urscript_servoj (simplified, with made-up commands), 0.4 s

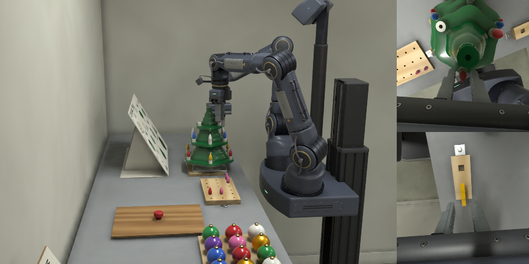R joints -104 7 -117 118 -15 62 -97, 323 -309 962, 0 0 -100, 100 0 0, 26. L joints -40 28 14 83 -18 86 27, 353 -56 1075, 0 0 -100, -50 -87 0, 24. Torso joints 452. Base. Camera 605 1850 1524, -8 -96 -26, -100 9 0
right: servoj([-1.8233, 0.1308, -2.0507, 2.0542, -0.2601, 1.0837, -1.6860])
right: rq_move(195)
left: servoj([-0.7012, 0.4936, 0.2421, 1.4452, -0.3228, 1.5074, 0.4786])
left: rq_move(200)
set_torso([0.452])
set_base([0.000, 0.000, 0.0000])

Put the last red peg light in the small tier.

right: servoj([-1.8237, 0.1321, -2.0518, 2.0545, -0.2588, 1.0833, -1.6873])
left: servoj([-0.7030, 0.4694, 0.2394, 1.3692, -0.3151, 1.6034, 0.4695])
set_base([0.000, 0.000, 0.0001])
